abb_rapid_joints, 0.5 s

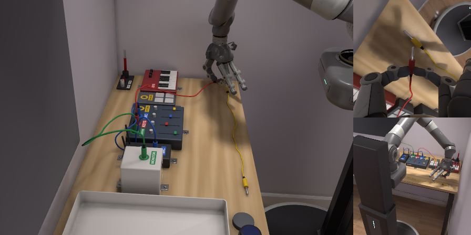R joints -3 63 -48 103 -102 -58 -22, 497 -292 857, -4 3 -100, -75 65 5, 5, tips 0 -17 157, 30 127 155, 0 12 159, -30 126 155. Torso joints 850. Base. Camera 436 1126 1564, 13 -83 -54, -98 -18 4
MoveAbsJ [-2.5,62.9,-47.9,102.7,-102.4,-57.6,-21.5], vmax, fine, tool0;
g_MoveTo 5.0;
Set_thumb [0.0,-16.7,156.6];
Set_index [30.3,126.5,155.2];
Set_middle [0.0,11.6,159.5];
Set_ring [-30.3,126.3,155.3];
Set_torso [850.3];
Set_base [0.0,0.0,0.0];

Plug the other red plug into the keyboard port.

MoveAbsJ [-2.6,59.3,-46.5,96.1,-101.7,-65.2,-2.2], vmax, fine, tool0;
g_MoveTo 0.0;
Set_thumb [0.0,4.1,143.3];
Set_index [30.3,126.7,155.6];
Set_middle [0.0,-21.5,134.8];
Set_ring [-30.3,126.6,155.1];
Set_base [-0.1,0.0,0.0];
